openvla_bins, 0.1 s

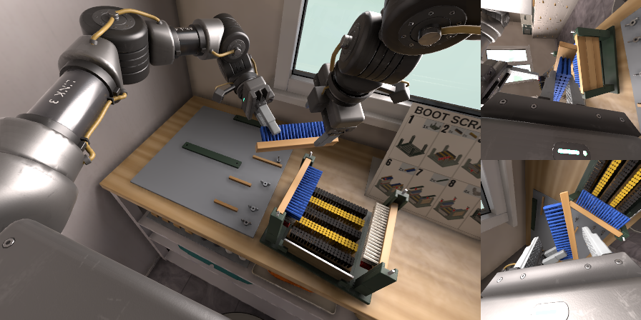R 161 -80 485, -6 28 96, 12 95 -27, 80. L 79 -68 545, 45 86 -22, -6 28 96, 20. Base. Camera 630, 0 -65 -76

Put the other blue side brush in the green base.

128 128 128 128 128 128 186 129 128 128 128 128 128 1 128 128 128
